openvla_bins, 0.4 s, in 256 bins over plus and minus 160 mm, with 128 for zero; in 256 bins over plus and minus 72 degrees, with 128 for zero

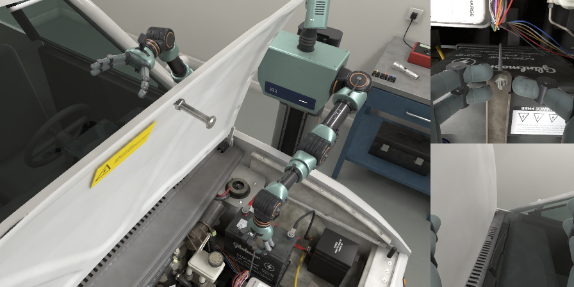R -263 -172 1014, -39 67 -63, -88 -47 5, 126, tips 0 -75 146, 12 74 147, -12 74 147. L 137 363 1294, -9 76 64, -84 -40 36, 17, tips 0 18 129, 12 -17 131, -12 -16 131. Camera 2059, 5 -73 -69

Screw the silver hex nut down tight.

128 128 128 128 128 128 255 128 128 128 128 128 128 128 128 128 127 133 133 128 128 128 32 128 127 128 128 129 128 128 128 128
